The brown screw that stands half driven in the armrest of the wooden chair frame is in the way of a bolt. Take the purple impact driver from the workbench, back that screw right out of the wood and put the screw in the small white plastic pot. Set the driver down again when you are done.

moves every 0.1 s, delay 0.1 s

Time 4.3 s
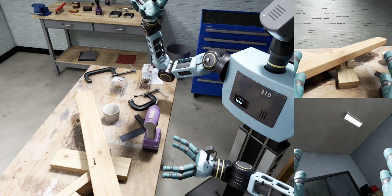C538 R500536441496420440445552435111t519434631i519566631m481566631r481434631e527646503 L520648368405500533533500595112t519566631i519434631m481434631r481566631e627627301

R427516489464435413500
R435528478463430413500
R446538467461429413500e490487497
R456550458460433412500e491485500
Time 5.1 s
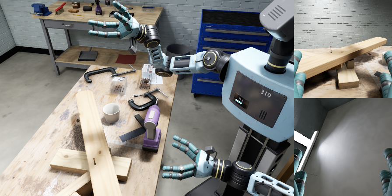C538 R464561423429464440559423476111t519434631i519566631m481566631r481434631e522638502 L520648368405500533533500595112t519566631i519434631m481434631r481566631e627627301

R520589461476480407500e494482503
R532588470483489410500e495483503
R541583480489497415500e496484503
R548576489496503421500e496485503
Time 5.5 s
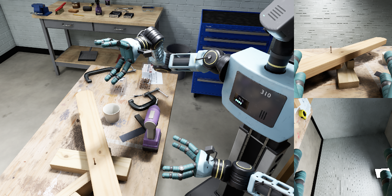C538 R470591410436520426463407507111t519434631i519566631m481566631r481434631e520633503 L520648368405500533533500595112t519566631i519434631m481434631r481566631e627627301

R550572499503508428500e496489499
R547574508513511438500e495496494
R542573515521512448500e494502490
R538567520525512458500e494505488
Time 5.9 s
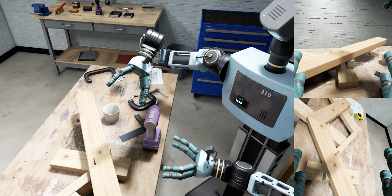C538 R483614409460559430412454512111t519434631i519566631m481566631r481434631e520631504 L520648368405500533533500595112t519566631i519434631m481434631r481566631e627627301

R534555522526511467500e494506489
R530542522523509475500e495505489
R524531519519507481500e495503489
R518521515515505486500e496504492
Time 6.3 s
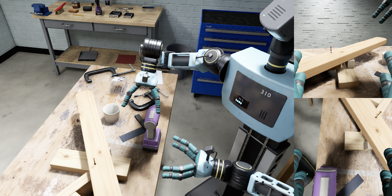C538 R496636416485589456402492517111t519434631i519566631m481566631r481434631e518632500 L520648368405500533533500595112t519566631i519434631m481434631r481566631e627627301

R512512510510503492500
hold
hold
R502500501
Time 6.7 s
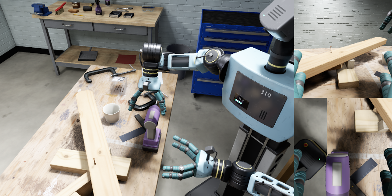C538 R500640420493594466402500520111t519434631i519566631m481566631r481434631e517633499 L520648368405500533533500595112t519566631i519434631m481434631r481566631e627627301

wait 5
R502499501
hold
hold
hold
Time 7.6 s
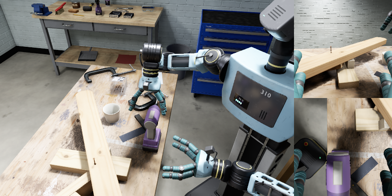C538 R500640420493594466402500520111t519434631i519566631m481566631r481434631e518633499 L520648368405500533533500595112t519566631i519434631m481434631r481566631e627627301

R504509506497498500500t500507500i500493500m500493500r500507500e511495520
R507519511493495500500t500512500i500488500m500488500r500512500e524489539
R509526517491493500500t500511500i500489500m500489500r500511500e535481553
R509529516490492501500t500503500i500498500m500498500r500502500e538490548
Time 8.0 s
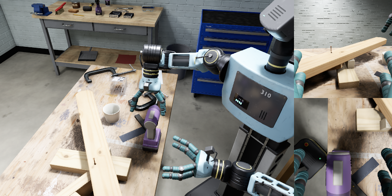C538 R501644422494592462402501517098t519443631i519558632m481558632r481442632e524630509 L520648368406500533533500594112t519566631i519434631m481434631r481566631e627627301

R506533513489491502500t500507501i500490502m500490502r500511502e537514531
R504537511489490502500t500503500i500496500m500496500r500504500
R500540510490492501500i500498499m500498499r500502499
R497539509493495501500t500498499i500502499m500502499r500497499
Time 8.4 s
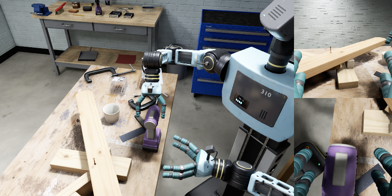C538 R503655426497587450400500506085t519449632i519551632m481551632r481450632e536639517 L520648368405500533533500595112t519566631i519434631m481434631r481566631e627627301

R497531507496497501500t500509500i500488500m500488500r500513500
R499519504t500501500i500499500m500499500r500501500
R500507502t500507500i500489500m500489500r500511500
Rt500496499i500505499m500505499r500496499
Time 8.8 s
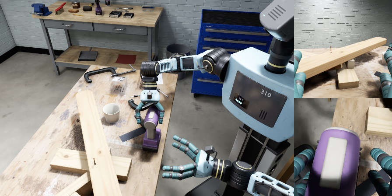C538 R502664428499584445400500502078t519452632i519547632m481547632r481451632e542645517 L520648368405500533533500595112t519566631i519434631m481434631r481566631e627627301

hold
Rr500495499
Rt500498500m500499500r500497500
Rm500487501r500499500
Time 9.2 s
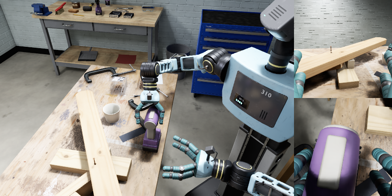C538 R502664428499584446400500503084t519450631i519550631m481550631r481447630e542645517 L520648368405500533533500595112t519566631i519434631m481434631r481566631e627627301

hold
Rm500487500
Rm500487499
Rm500487499
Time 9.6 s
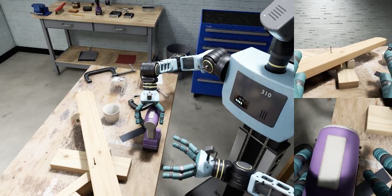C538 R502664428498584446400500503085t519449631i519551631m481536632r481446630e542645517 L520648368405500533533500595112t519566631i519434631m481434631r481566631e627627301

Rm500487498
Rm500487497
Rm500487497
Rm500488496
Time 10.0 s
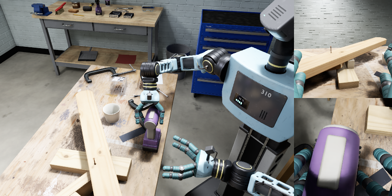C538 R502664428498584446400500503085t519449631i519551631m481523630r481446630e542645517 L520648368405500533533500595112t519566631i519434631m481434631r481566631e627627301

Rm500488496
Rm500488496
Rm500488496
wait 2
Rt500511500r500510501
Rt500517500r500513502
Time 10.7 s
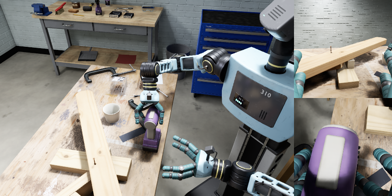C538 R501664428498584446400500503085t519449631i519551631m481518629r481446630e542645517 L520648368405500533533500595112t519566631i519434631m481434631r481566631e627627301

hold
Rt500514500m500488495r499506501
Rt500519498m500487495r499502500
Rt500521497r499500500
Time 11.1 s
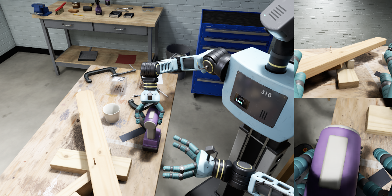C538 R502664428499584446400500502073t519461631i519551631m481518629r481454631e542645517 L520648368405500533533500595112t519566631i519434631m481434631r481566631e627627301

Rt500522496m501489496r499501500
Rt500499500r500502500
Rt499496500r500504500
Rt498494500
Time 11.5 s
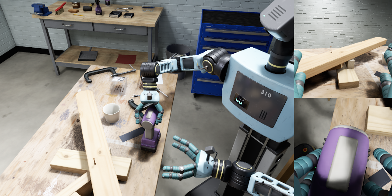C538 R502664427498584446400500502069t519466631i519551631m481517629r481455631e542645517 L520648368405500533533500595112t519566631i519434631m481434631r481566631e627627301

Rt498498500r500506501
Rt499502500m500491497r500505501
Rt500506500
hold
Rt500485500i500497500m500507500r500494500
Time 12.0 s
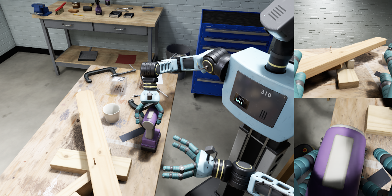C538 R502664428498584446400500503070t517464631i519551631m481516629r481456631e542645517 L520648368405500533533500595112t519566631i519434631m481434631r481566631e627627301

Rt499477497m500512502r500491499
Rt499478497m500513503r500490499
Rt500497500m500513502r500493499
Rt500508501i500499500m500511500r500498499
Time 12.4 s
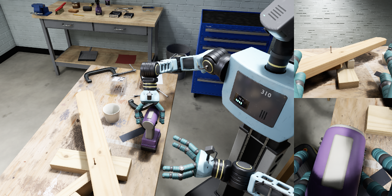C538 R501664428498584446400500503089t517443630i519548631m481529631r481446631e542645517 L520648368405500533533500595112t519566631i519434631m481434631r481566631e627627301

Rt500510501m500509499r500506500
Rt500507501m500508499r500509501
Rm500509499
Rm500509498
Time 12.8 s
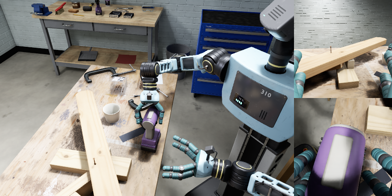C538 R502664428499584446400500503078t517453631i519548631m481540630r481452631e542645517 L520648368405500533533500595112t519566631i519434631m481434631r481566631e627627301

R501500500m500507498
hold
hold
R502503500500504500500t502500499i500499500m500501502r500501500
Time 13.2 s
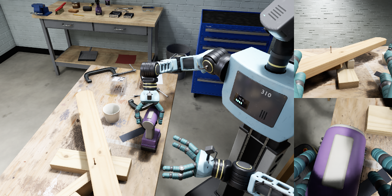C538 R502664428499584446400500503077t517454631i519548631m481546629r481453631e542645517 L520648368405500533533500595112t519566631i519434631m481434631r481566631e627627301

R504505499500508500500t502500500
R505507498500511500500m500500502
R506508498499512500500i500499500
R506508498499511500500
